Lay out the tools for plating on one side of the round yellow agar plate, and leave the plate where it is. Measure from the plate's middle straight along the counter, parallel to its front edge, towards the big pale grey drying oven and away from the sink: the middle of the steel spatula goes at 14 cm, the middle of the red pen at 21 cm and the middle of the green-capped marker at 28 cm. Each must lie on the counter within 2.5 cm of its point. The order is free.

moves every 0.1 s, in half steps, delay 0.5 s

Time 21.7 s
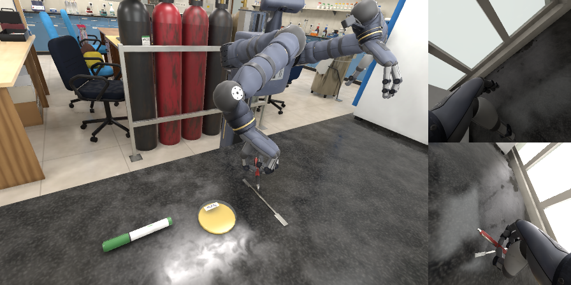C531 R539589361498598479600500493000t518535606i519555608m506544567r490542559l479540553e558515428 L623539416500600500448500585096t515512623i521394624m504394625r487393622l472396602e664510495

R514540498500484500500t501506498i501493496m500500499
R506538499500494500500t501505498i501494496m500500499
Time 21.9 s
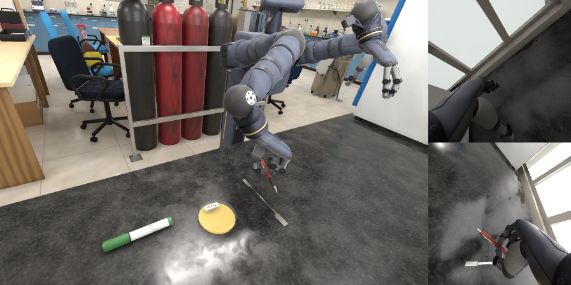C531 R546589361502598479599501514000t518535606i519555608m506544566r490542559l478541553e558517427 L623539416500600500448500585096t515512623i521394624m504394625r487393622l472396602e664510495

R502530500t500503499i500496498
R500522502i500497498m500500501r500500501l501500501
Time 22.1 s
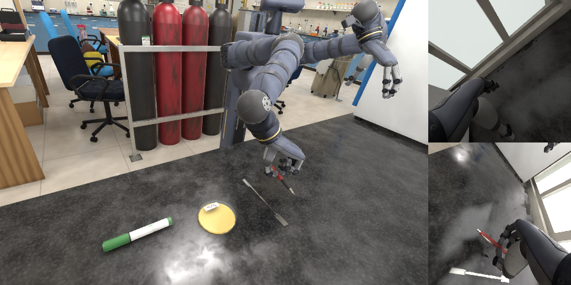C531 R553590360506598480594501533000t517535606i519555608m506544565r490543557l478541552e557520426 L623539416500600500448500585096t515512623i521394624m504394625r487393622l472396602e664510495

R500512500m500499503r500499502l501499502
R500504500
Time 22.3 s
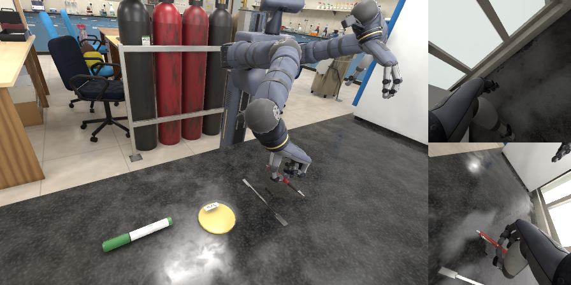C531 R556593360509598481589500545000t517535606i519554608m506545564r490543556l478542551e556524425 L623539416500600500448500585096t515512623i521394624m504394625r487393622l472396602e664510495

Ri501496498r500499502
R500500500
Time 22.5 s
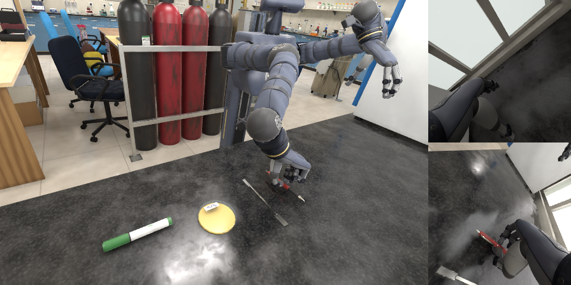C531 R557597360509598482588500547000t517535606i519554608m506545563r490543556l478542551e555527424 L623539416500600500448500585096t515512623i521394624m504394625r487393622l472396602e664510495

hold
Rt500502499i500497498m500500501
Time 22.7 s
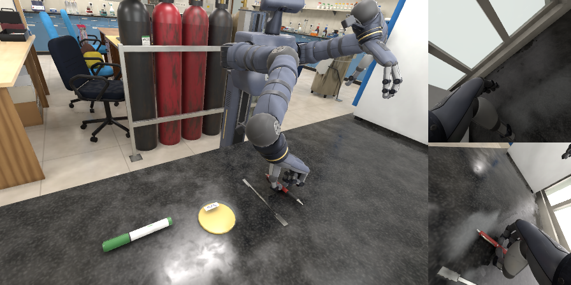C531 R557600360509598482588500547000t517535606i519555608m506545563r490543556l478542551e555528424 L623539416500600500448500585096t515512623i521394624m504394625r487393622l472396602e664510495

Rt500501500i500499500
R500502500t500499500i500501500m500500499
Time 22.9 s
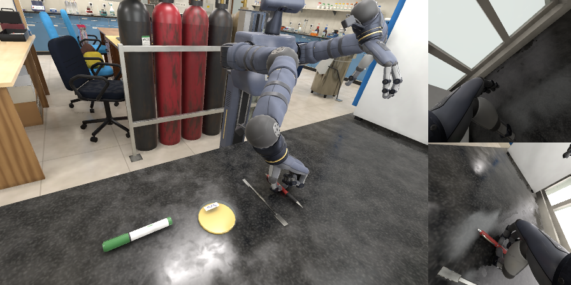C531 R557600360509598482588500547000t517535606i519555608m506544565r490542558l479541553e555529423 L623539416500600500448500585096t515512623i521394624m504394625r487393622l472396602e664510495

R500500502t500498500i500502500m500500499
R500498502t500500499i500501500
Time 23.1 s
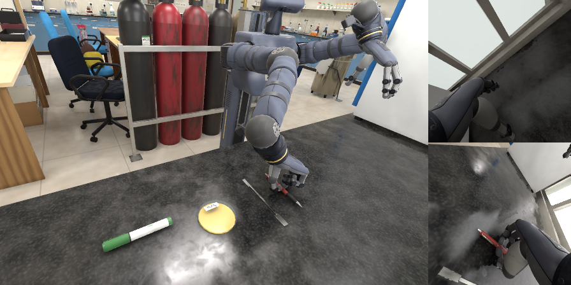C531 R557600360509598482588500547000t517535606i519555608m506544566r490542559l479541553e555529423 L623539416500600500448500585096t515512623i521394624m504394625r487393622l472396602e664510495

R500490500t500499500i500501500
R498480500t500494501i499508499m500500502r500500501l500500501
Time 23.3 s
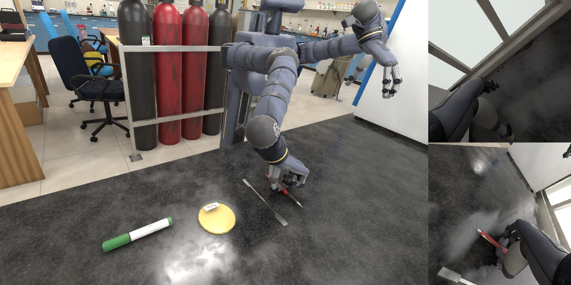C531 R557601360509598482588500547000t517535606i519555608m506544566r490542559l479541553e555529423 L623539416500600500448500585096t515512623i521394624m504394625r487393622l472396602e664510495

R490464496498506500500t500490500i499513499m500499505r500499503l500498502
R477452490498514498500t500493500i499511500m500500506r500499505l501498503
